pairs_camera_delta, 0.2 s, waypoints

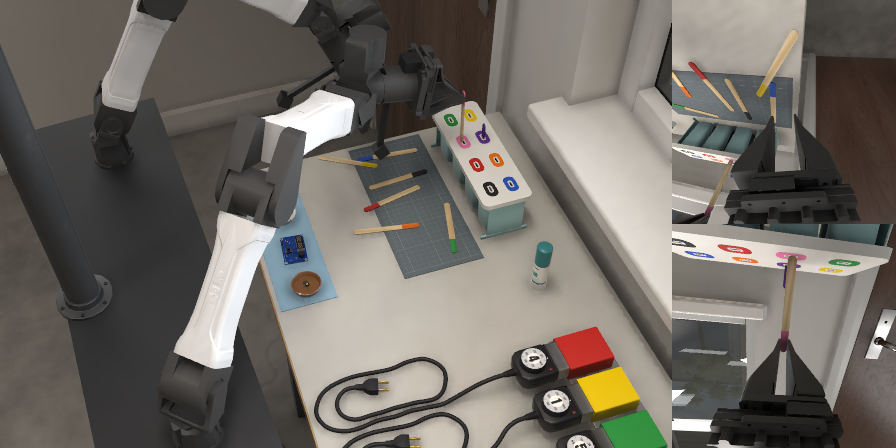R 200 -207 1487, 95 -14 28, -29 -71 65, 9. L 43 -181 1641, 46 63 62, -31 -54 78, 27. Camera 1171, -5 -66 -75

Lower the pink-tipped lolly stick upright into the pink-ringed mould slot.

R: position x=+4 y=+2 z=+3 grip=-3 | L: position x=+0 y=+0 z=+0 rotation rx=+0.0 ry=-0.1 rz=-0.1
